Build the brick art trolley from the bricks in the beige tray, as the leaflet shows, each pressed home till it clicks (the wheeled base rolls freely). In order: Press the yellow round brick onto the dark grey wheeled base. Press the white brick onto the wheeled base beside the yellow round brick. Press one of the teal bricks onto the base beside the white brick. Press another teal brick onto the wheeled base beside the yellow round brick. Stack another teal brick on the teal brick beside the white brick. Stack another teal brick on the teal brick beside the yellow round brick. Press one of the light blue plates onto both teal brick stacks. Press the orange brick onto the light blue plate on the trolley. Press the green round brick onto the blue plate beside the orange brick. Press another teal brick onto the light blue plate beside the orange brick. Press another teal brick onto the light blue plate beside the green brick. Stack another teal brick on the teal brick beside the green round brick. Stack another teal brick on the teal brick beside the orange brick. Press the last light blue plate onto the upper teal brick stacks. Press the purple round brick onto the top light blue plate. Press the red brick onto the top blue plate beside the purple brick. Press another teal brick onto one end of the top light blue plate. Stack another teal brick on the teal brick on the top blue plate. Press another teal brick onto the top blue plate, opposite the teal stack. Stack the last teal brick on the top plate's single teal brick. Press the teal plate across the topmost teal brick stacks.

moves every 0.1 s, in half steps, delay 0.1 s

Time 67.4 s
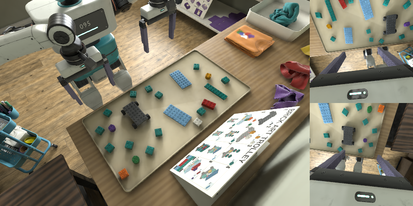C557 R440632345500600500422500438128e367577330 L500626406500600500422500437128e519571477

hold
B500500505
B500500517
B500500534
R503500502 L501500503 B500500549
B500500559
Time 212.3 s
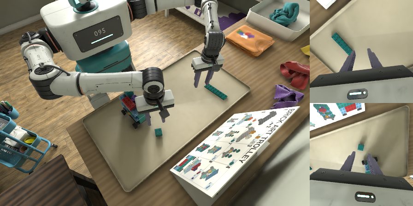C557 R496668329500600500402500478048e421598329 L556677388499600500405499469048e552605463

R506544494500506500500 L555510495498466499500
R504540498 L553512495500466500500e500500488
R501534498500502500500 L548512495500466500500e500496486
R501526498 L540512497499470497500
R501520498 L530512498499476497500
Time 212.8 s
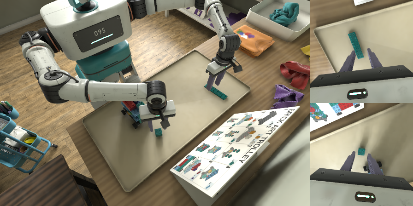C557 R497678328499600500402499482048e423602330 L569680387499600500419499442048e552605460

R500514500 L520512498500484500500
R500510500 L510510499500490500500
hold
L500502500
hold
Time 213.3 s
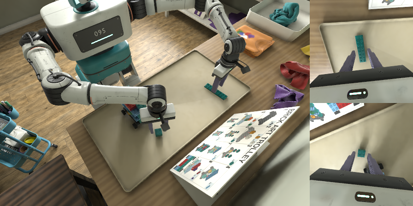C557 R497682328499600500402499483048e423604329 L574683387500600500428500430048e552606458

hold
hold
R499512502 L502512501
R501524503 L502524501
R499530502 L500528500
R500528500500500500460 L500526500500500500460
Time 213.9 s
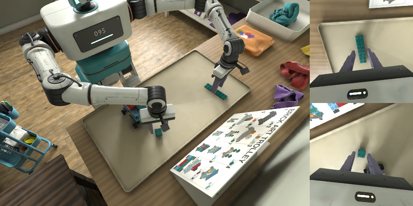C557 R497684328500600500402500483048e423605329 L574686387500600500428500431048e553607458

R500518500500500500460 L500518500500500500460
R500510500500500500460 L500512500500500500460
L500506500500500500460
R500502500500500500460
R500502500500500500490
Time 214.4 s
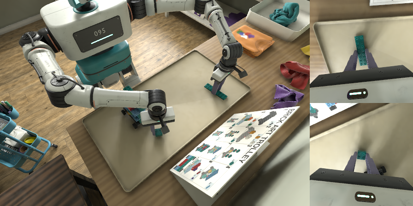C557 R497689328500600500402500483031e424608330 L574690387500600500428500431031e553608457

R500502500500500500490
R500502500500500500490
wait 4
R500486500
R500464500
R499434502500498500500
R495412504500494500500
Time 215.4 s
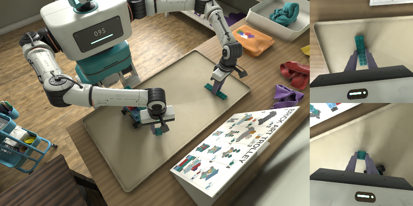C557 R497685328500600500402500483030e423606329 L574690387500600500428500431031e553608457

R488402511500488500500
R480400520500482500500
R470404528502476501500
R463412536502470501500e467444496
R458428540501466503500e467454496
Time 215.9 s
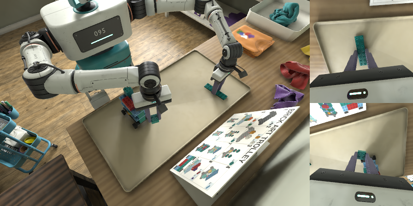C557 R492656334501600500406501466030e415589328 L574690387500600500428500431031e553608457

R457446542501466503500
R462468538502470501500
R468488532502474501500
R478508524502480501500
R485522516500486500500
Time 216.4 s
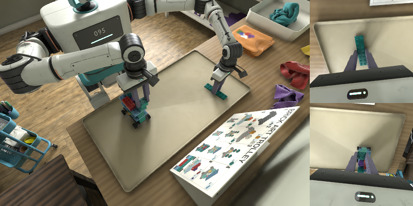C557 R482646343500600500418500442030e409584326 L574690387500600500428500431031e553608457

R493524507500492500500
R499518502
R500510500
R500504500
hold
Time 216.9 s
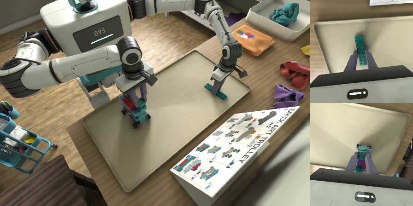C557 R480651345500600500423500437030e408586324 L574690387500600500428500431031e553608457

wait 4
R500506500
R500510500
R500510500
R500510500
R500516500
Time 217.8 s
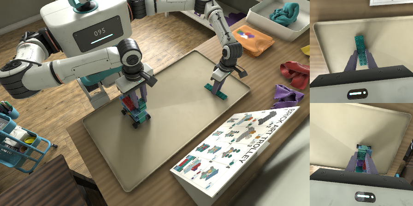C557 R479652345500600500423500437030e407587324 L574690387500600500428500431031e553608457

R500522500
R500524500
R498522499
R499518497
R498514499
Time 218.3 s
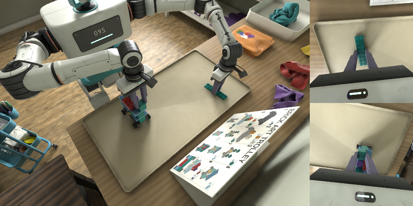C557 R480654345500600500422500437030e408588324 L574690387500600500428500431031e553608457

hold
hold
hold
R499508497499500502518
R499502497
